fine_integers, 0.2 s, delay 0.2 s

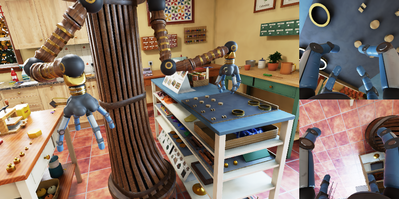R 376 -508 154, 0 0 -100, 0 100 0, 195, tips 0 -110 179, 109 0 179, 0 109 179, -109 0 179. L 513 449 122, 0 0 -100, -60 -80 0, 79, tips 0 49 179, 49 0 179, 0 -49 179, -49 0 179. Base. Camera 1030 -733 505, -71 62 -33, 68 73 -9
37591,-50806,15403,5,-31395,-29,19540,0,-10960,17892,10939,3,17899,-4,10941,17898,-10939,1,17899,51280,44867,12249,29773,-9958,-20,7851,0,4917,17870,4933,-5,17888,3,-4894,17889,-4883,-18,17918,0,0,0

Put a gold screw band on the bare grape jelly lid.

37611,-50834,15379,4,-31394,-11,19540,0,-10955,17894,10935,3,17900,-4,10935,17900,-10935,1,17900,59796,37165,11193,30523,-7579,-40,7863,0,4891,17868,4942,-5,17882,2,-4884,17882,-4894,-18,17913,5,-9,-3
